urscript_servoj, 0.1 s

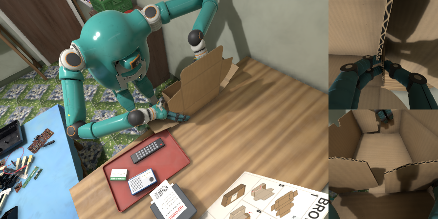R joints 62 45 -42 106 91 -46 49, 471 50 844, 5 89 -46, 100 -4 4, 126, tips 0 -98 129, 12 97 132, -12 88 137. L joints 88 91 -68 133 -120 66 162, 499 268 882, 53 -2 -85, 3 100 0, 0, tips 0 8 145, 12 -8 147, -12 -7 146. Torso joints 402. Base. Camera 883 -214 1523, -53 25 -81, 60 78 -16
servoj([1.0818, 0.7804, -0.7400, 1.8570, 1.5956, -0.7978, 0.8636]) # right
rq_move(0) # right
set_thumb([0.000, -0.098, 0.129]) # right
set_index([0.012, 0.097, 0.132]) # right
set_middle([-0.012, 0.088, 0.137]) # right
servoj([1.5338, 1.5907, -1.1841, 2.3292, -2.0997, 1.1511, 2.8289]) # left
rq_move(255) # left
set_thumb([0.000, 0.008, 0.145]) # left
set_index([0.012, -0.008, 0.147]) # left
set_middle([-0.012, -0.007, 0.146]) # left
set_torso([0.402])
set_base([0.000, 0.000, 0.0000])

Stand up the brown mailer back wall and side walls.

servoj([1.0835, 0.7792, -0.7423, 1.8575, 1.5894, -0.7959, 0.8707]) # right
set_thumb([0.000, -0.095, 0.131]) # right
set_index([0.012, 0.096, 0.133]) # right
set_middle([-0.012, 0.086, 0.139]) # right
servoj([1.5316, 1.5853, -1.1886, 2.3244, -2.0942, 1.1514, 2.8240]) # left
rq_move(249) # left
set_thumb([0.000, 0.011, 0.145]) # left
set_index([0.012, -0.011, 0.147]) # left
set_middle([-0.012, -0.010, 0.146]) # left
set_base([0.000, 0.000, 0.0001])
